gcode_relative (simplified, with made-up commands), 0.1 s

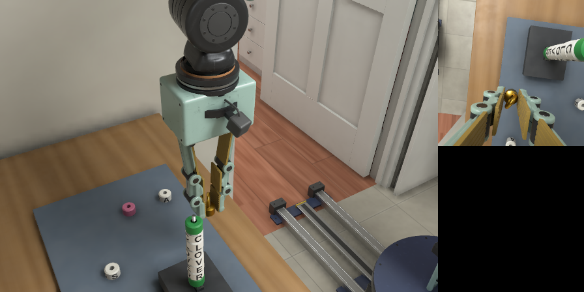R 818 -136 967, 1 0 -100, 100 -2 1, 23. Base. Camera 1093 364 1526, -40 -68 -61, -86 51 0

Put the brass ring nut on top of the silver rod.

G91 G1 X6.7 Y7.6 Z18.5 A0.4 B-0.2 C7.6 S1.3
